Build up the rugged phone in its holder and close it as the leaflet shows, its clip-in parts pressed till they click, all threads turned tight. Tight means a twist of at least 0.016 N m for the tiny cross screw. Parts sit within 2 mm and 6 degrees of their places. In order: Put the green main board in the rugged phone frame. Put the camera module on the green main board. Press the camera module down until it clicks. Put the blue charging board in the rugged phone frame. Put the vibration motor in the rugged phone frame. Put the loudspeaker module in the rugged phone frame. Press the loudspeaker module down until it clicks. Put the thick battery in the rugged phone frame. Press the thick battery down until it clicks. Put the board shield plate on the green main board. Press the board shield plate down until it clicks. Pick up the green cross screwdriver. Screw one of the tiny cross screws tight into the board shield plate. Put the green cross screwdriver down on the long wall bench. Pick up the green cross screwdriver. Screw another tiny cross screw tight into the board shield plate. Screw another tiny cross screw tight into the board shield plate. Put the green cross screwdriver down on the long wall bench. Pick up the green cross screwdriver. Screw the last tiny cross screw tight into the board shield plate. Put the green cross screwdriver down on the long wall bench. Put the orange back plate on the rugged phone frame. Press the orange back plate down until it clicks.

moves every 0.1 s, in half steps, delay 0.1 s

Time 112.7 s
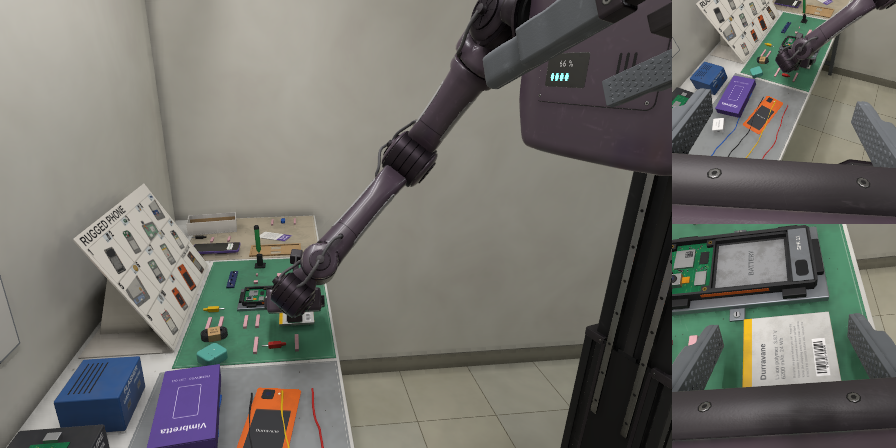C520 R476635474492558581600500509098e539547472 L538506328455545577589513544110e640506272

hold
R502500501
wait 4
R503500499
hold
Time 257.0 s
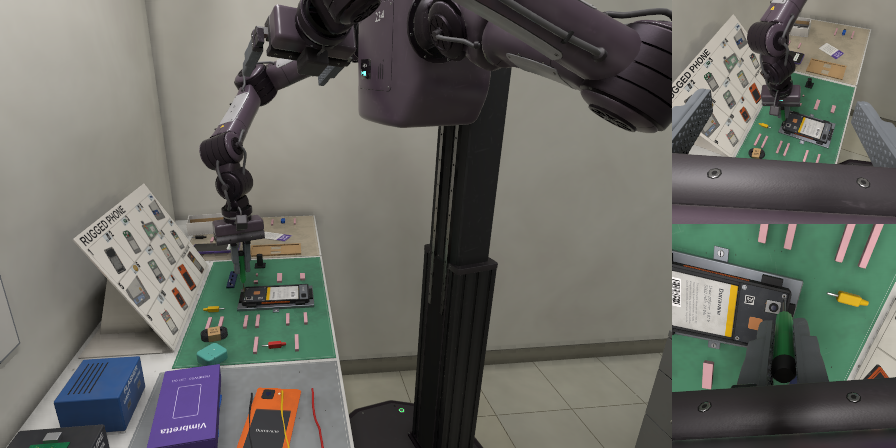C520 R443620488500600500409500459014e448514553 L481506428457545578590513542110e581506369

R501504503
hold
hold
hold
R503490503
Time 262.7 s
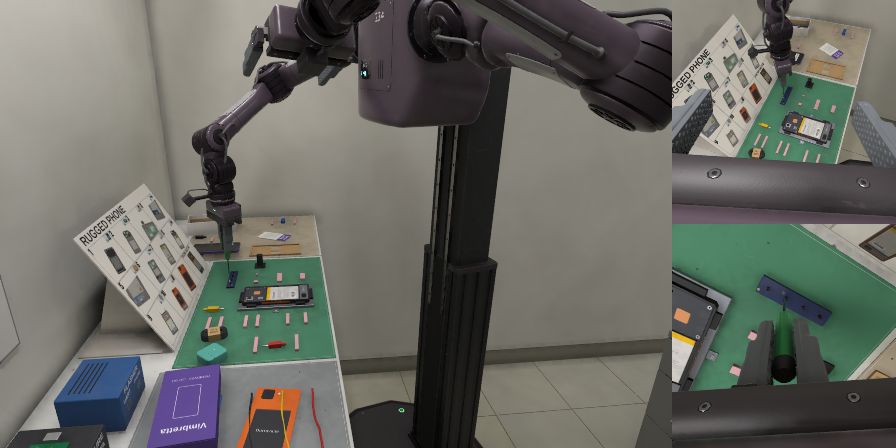C520 R426619520500600500435500576014e457513578 L481506428457545578590513542110e581506369

hold
hold
R502506501500496500500
R502512501500494500500
R502512501
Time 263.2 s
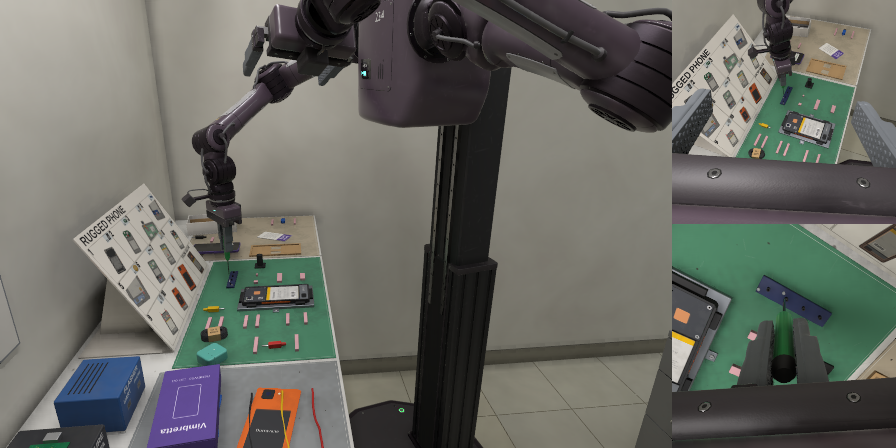C520 R426620520500600500434500575014e457514577 L481506428457545578590513542110e581506369

R502508501500498500500
R502506501
R501506503
R501504503
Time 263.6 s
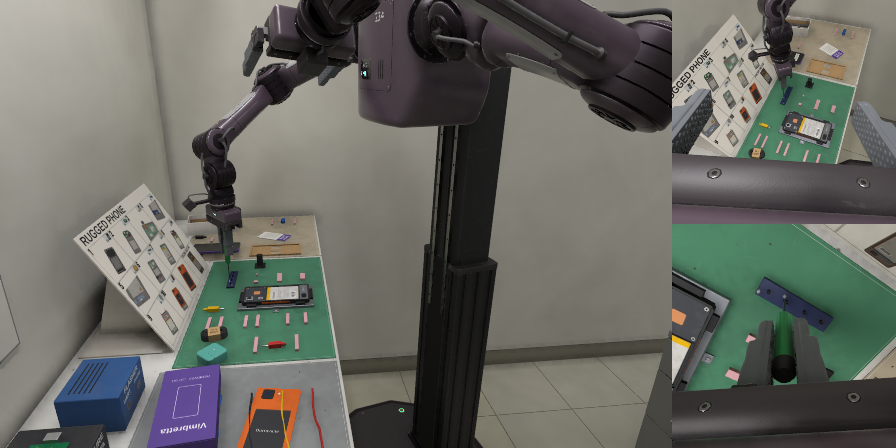C520 R426622520500600500433500574014e457515577 L481506428457545578590513542110e581506369

R502504501
hold
hold
hold
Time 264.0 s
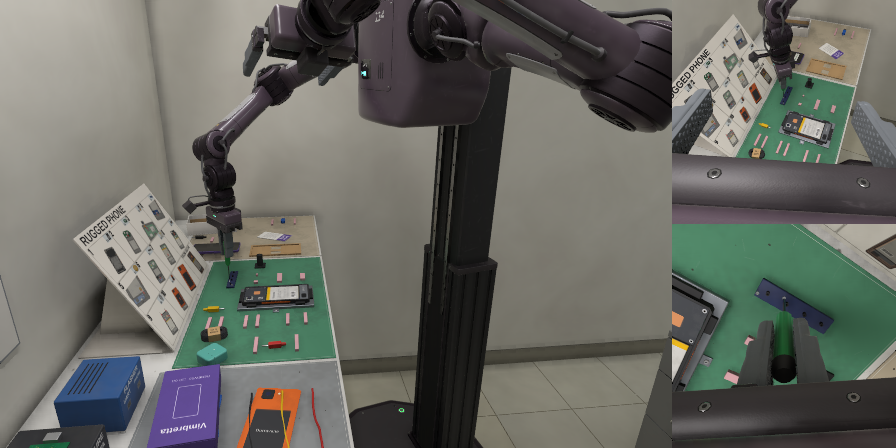C520 R426623520500600500433500574014e457515576 L481506428457545578590513542110e581506369

hold
hold
R502498501
hold
hold
R502490501
R502482501
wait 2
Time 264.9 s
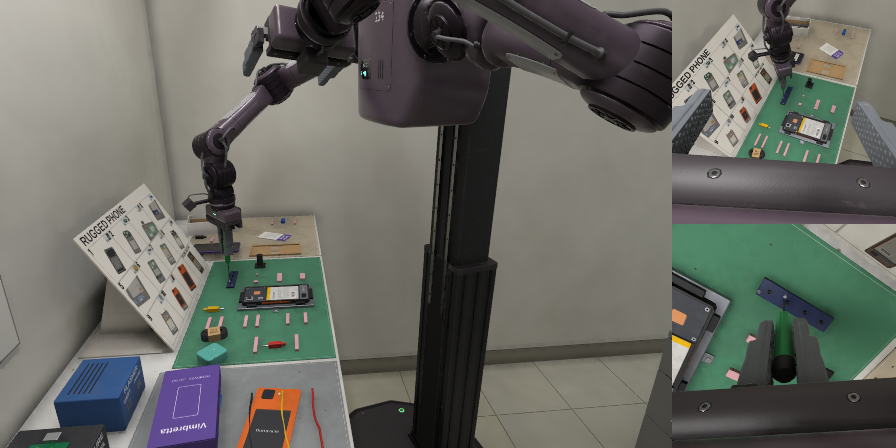C520 R426621520500600500433500574014e457514577 L481506428457545578590513542110e581506369

R502502501
R502504501
R502506501
R501504503
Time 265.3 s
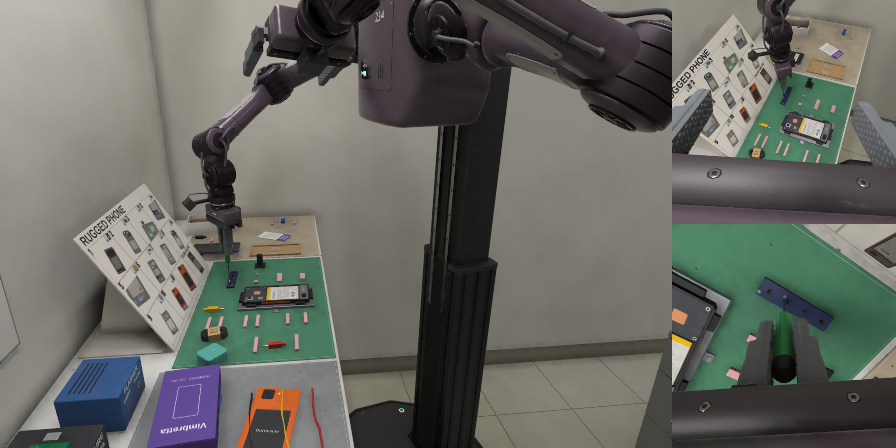C520 R426621520500600500433500574014e457514577 L481506428457545578590513542110e581506369

R501504503e494498493
R502504501
hold
hold
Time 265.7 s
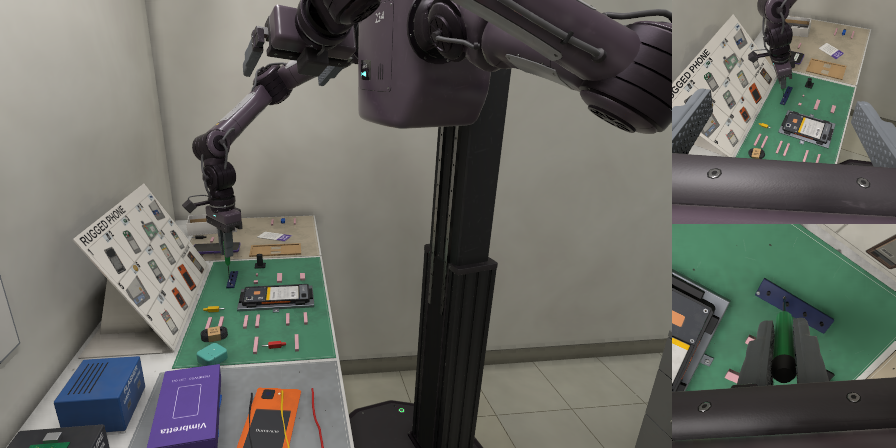C520 R426622519500600500433500574014e456514576 L481506428457545578590513542110e581506369

hold
R503492503
R502484505
hold
hold
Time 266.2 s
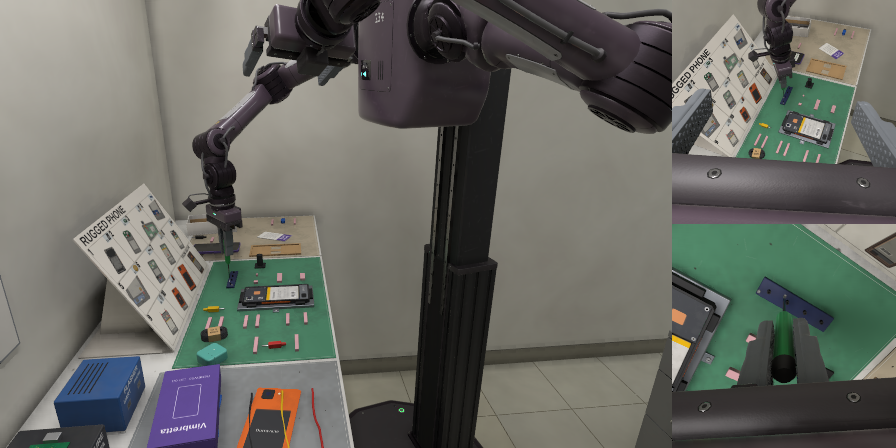C520 R426621520500600500433500574014e456514577 L481506428457545578590513542110e581506369

R502502501
R502504501
R502506501
R502504501
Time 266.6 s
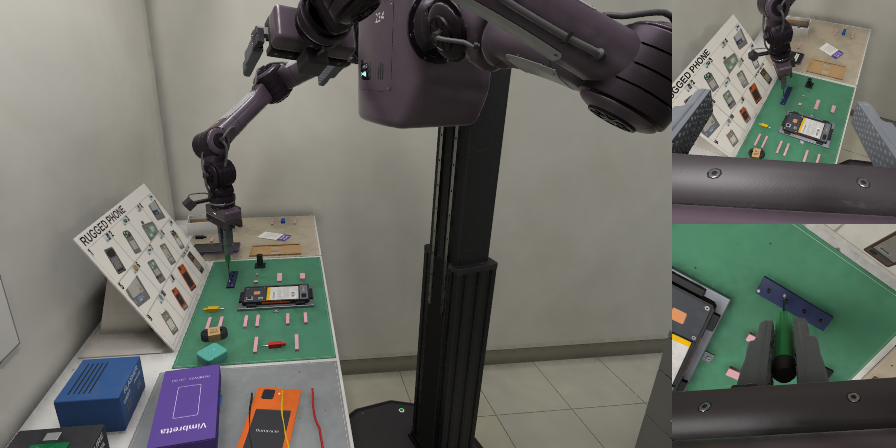C520 R426621520500600500433500574014e456514577 L481506428457545578590513542110e581506369

R501504503
R501504503
hold
R502500501
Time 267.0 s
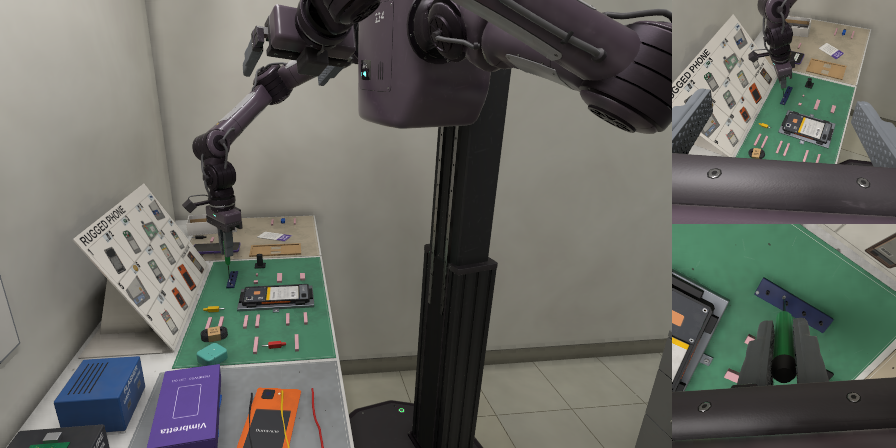C520 R426622520500600500433500574014e456514576 L481506428457545578590513542110e581506369

hold
hold
R502490501
R501482503
hold
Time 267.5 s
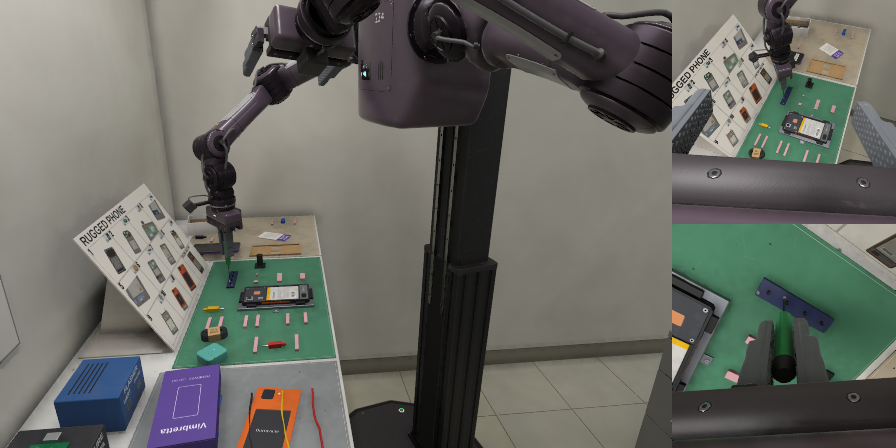C520 R426621520500600500433500574014e456514577 L481506428457545578590513542110e581506369

R502496501
R502502501
R500504500
R502506501
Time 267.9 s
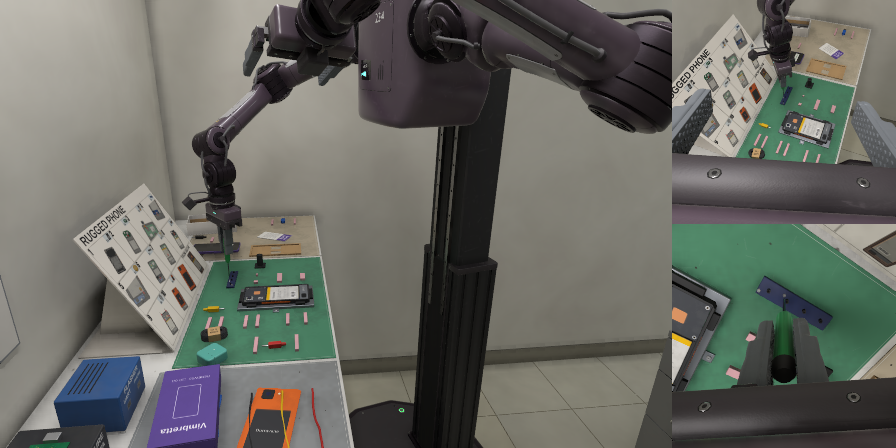C520 R426621520500600500433500574014e456514577 L481506428457545578590513542110e581506369

R502506501
R501504503
R501504503
hold
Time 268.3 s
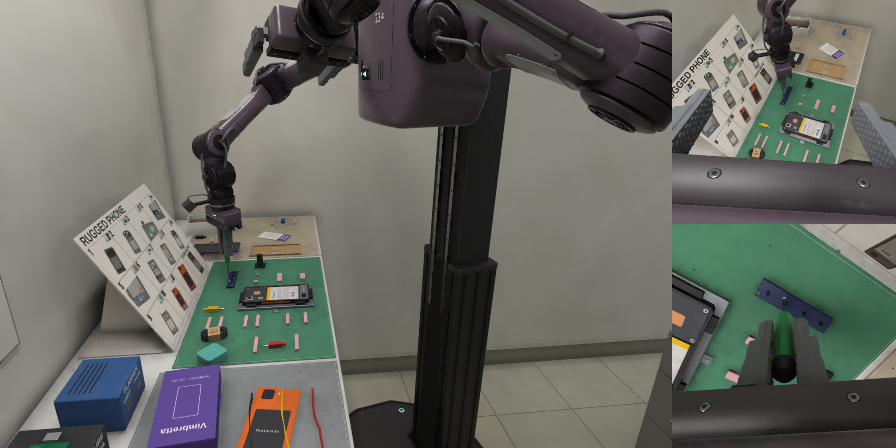C520 R426622520500600500433500574014e456514576 L481506428457545578590513542110e581506369

hold
hold
R502490501
R504484501
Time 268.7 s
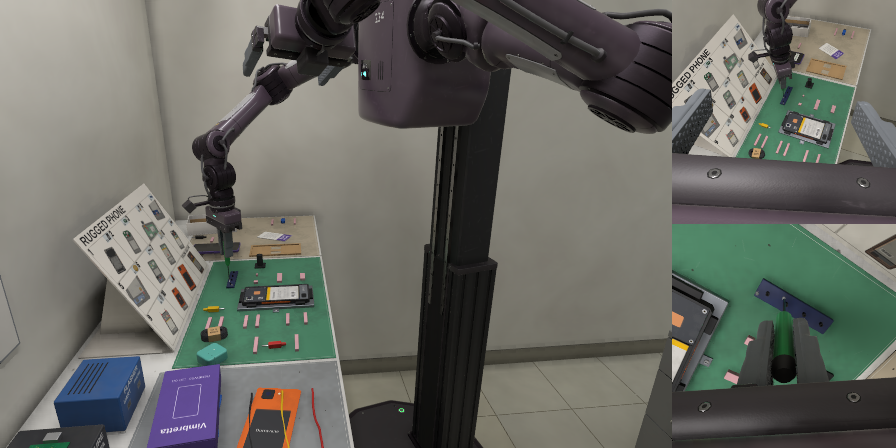C520 R426622520500600500433500574014e456514576 L481506428457545578590513542110e581506369

R502488501
hold
R502500501
R502504501
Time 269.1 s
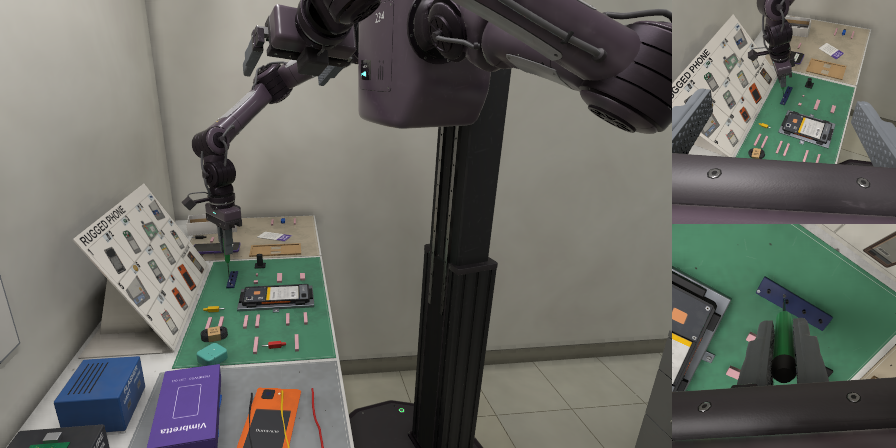C520 R426621520500600500433500574014e456514577 L481506428457545578590513542110e581506369

R501506503
R501506503
R504506501
R504504501
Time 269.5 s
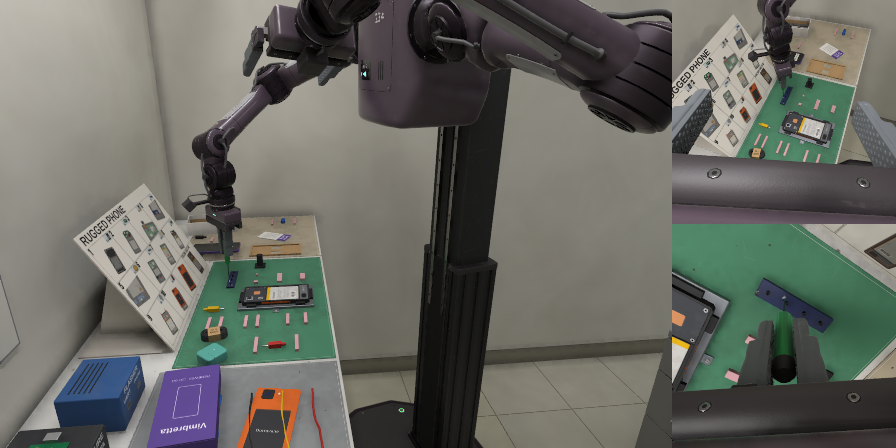C520 R426622520500600500433500574014e456514576 L481506428457545578590513542110e581506369

hold
hold
R500490500
R500484500
